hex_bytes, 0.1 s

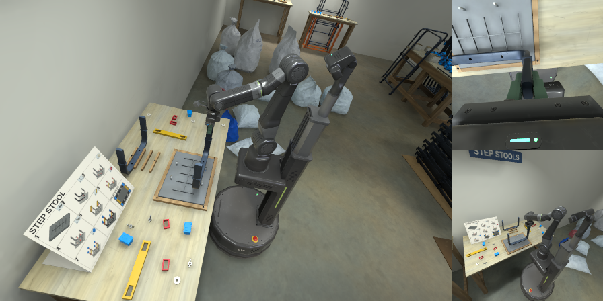R 40 786 974, 0 100 1, 13 -1 99, 17. Base. Camera 1047, 11 68 72, 99 -16 0

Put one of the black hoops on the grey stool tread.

7FB7FF7FD80B800804FFF800800800
